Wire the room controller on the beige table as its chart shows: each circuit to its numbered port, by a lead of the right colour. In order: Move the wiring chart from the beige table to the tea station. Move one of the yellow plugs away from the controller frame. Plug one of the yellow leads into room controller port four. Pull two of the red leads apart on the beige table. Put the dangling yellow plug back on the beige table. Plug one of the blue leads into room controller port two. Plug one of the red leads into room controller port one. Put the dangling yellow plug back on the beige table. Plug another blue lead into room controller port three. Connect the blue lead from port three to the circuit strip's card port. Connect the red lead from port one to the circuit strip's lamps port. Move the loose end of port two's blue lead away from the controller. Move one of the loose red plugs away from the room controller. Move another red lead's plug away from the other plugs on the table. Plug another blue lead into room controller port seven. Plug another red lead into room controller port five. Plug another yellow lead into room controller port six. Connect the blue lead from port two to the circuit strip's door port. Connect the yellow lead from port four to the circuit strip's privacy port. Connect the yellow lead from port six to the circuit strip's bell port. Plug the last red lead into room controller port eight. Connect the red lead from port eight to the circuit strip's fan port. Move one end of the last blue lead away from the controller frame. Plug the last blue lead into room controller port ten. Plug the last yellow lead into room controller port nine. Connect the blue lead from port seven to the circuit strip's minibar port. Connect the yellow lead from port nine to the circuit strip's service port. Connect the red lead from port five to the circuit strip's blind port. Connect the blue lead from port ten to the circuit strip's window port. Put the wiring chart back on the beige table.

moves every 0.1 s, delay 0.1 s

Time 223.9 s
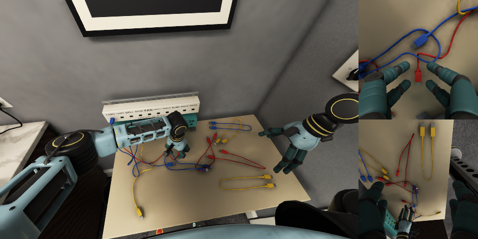C551 R581608300474597500498500400112t518434631i519566631m481566631r481434631e622538230 L497654322499600499416500555027t518522631i519478631m481479631r481522631e433582285

L499500499
hold
L500499501
L505499509501500500500
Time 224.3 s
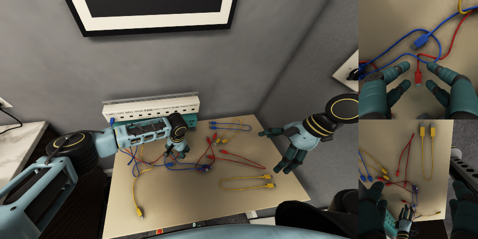C551 R581608300474597500498500400112t518434631i519566631m481566631r481434631e622538230 L497655322499600499416500555027t518522631i519478631m481479631r481522631e433582285

L510500516
L511507517501500499500
L508515512
L504520506
